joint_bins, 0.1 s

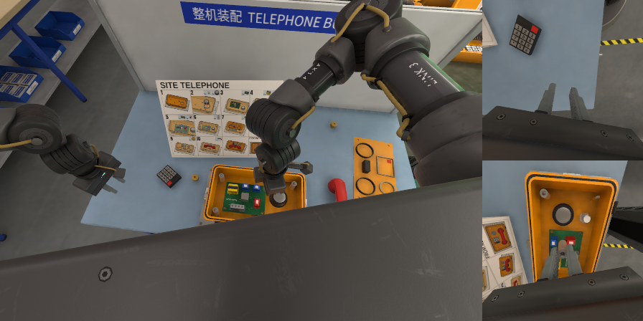R joints 85 10 -119 131 -70 -23 118, 312 -126 957, 0 -1 -100, -100 -1 0, 16. L joints 88 49 -124 117 -58 -16 30, 401 341 932, 0 0 -100, -83 55 0, 28. Torso joints 884. Base. Camera 112 -10 1559, 44 -8 -90, -17 -99 0

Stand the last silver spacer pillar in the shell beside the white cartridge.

128 128 128 129 128 127 129 19 128 128 128 129 127 127 130 64 128 125 128 123
